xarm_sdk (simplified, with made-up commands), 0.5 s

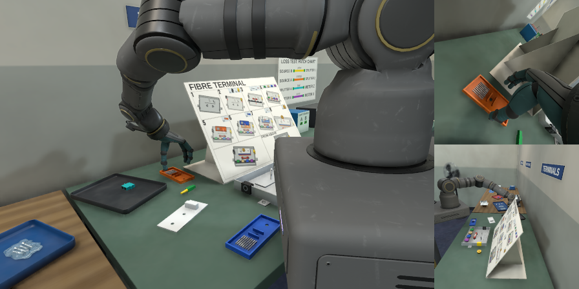R 452 -314 43, -1 -1 -100, -61 -79 1, 64, tips 12 1 104, 20 77 105, 5 77 105. Base. Camera 198 351 292, 18 -95 -27, -98 -17 -5
arm.set_servo_cartesian([451.9, -313.9, 43.1, 179.2, -0.1, -37.7])
arm.set_gripper_position(674)
arm.move_thumb(12.4, 0.7, 104.3)
arm.move_index(20.2, 77.1, 104.8)
arm.move_middle(5.4, 77.2, 105.0)
base.move(0.0, 0.0, 0.0)

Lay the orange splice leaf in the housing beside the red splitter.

arm.set_servo_cartesian([453.4, -313.7, 26.3, 179.2, -0.2, -37.8])
arm.move_index(20.2, 77.2, 104.8)
arm.move_middle(5.4, 77.1, 105.5)
base.move(-0.1, -0.2, 0.0)
